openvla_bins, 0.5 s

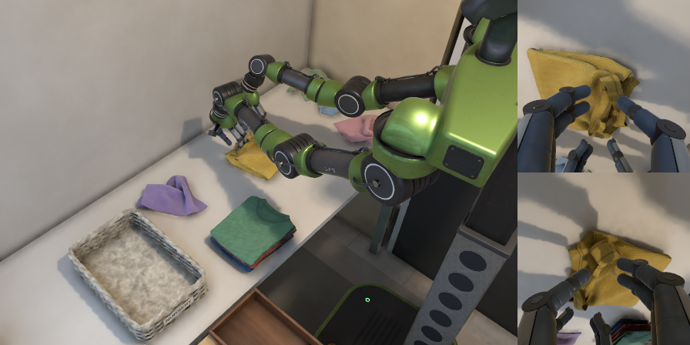R -25 -167 1778, 14 86 49, 98 -4 -21, 33, tips 0 -26 146, 12 24 147, -12 24 147. L -85 -103 1715, 30 68 67, -80 -20 56, 33, tips 0 26 146, 12 -24 147, -12 -25 146. Base. Camera 2050, 1 -70 -72

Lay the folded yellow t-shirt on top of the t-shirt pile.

130 118 114 137 121 141 67 128 128 128 128 129 128 128 128 128 131 118 115 140 116 140 69 128 128 128 128 127 128 128 128 128 128 128 128
